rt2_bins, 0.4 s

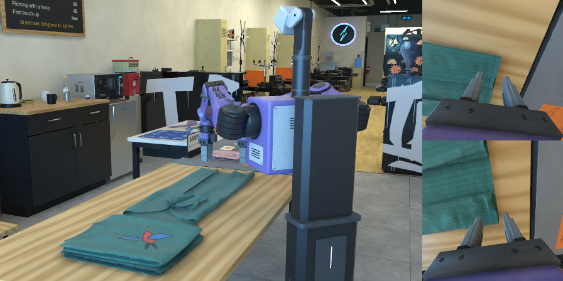R 524 -13 881, 0 0 -100, 73 -69 0, 44. L 652 123 874, 0 0 -100, 73 -68 0, 44. Base. Camera -1338 846 1346, 92 -34 -18, -35 -94 0

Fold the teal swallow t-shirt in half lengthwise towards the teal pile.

0 127 128 111 131 131 128 134 128 128 113 131 129 128 136 128 128 128
